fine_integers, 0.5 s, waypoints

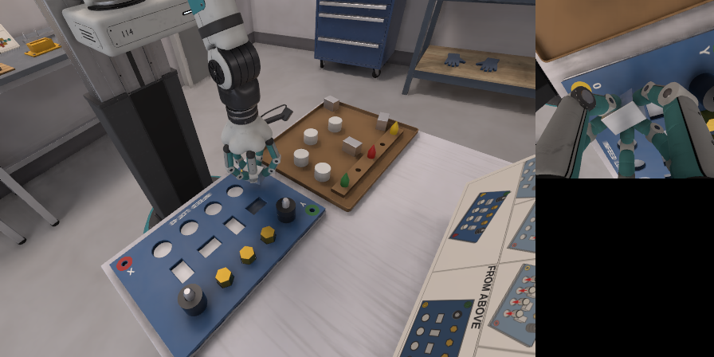R 513 -33 75, 0 0 -100, 29 -96 0, 23, tips 0 -21 146, 27 -9 145, 8 17 144, -8 17 144, -27 -8 145. Camera 874 -326 513, -51 48 -71, 74 67 -8
51321,-3347,7507,-31041,-4536,24,2251,0,-2084,14554,2701,-872,14509,785,1676,14368,-795,1661,14382,-2650,-802,14505

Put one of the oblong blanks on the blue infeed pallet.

54919,-13552,6970,-31404,-148,29,753,0,220,13064,-400,117,12509,402,-1044,12770,-329,-1066,12683,450,82,12506
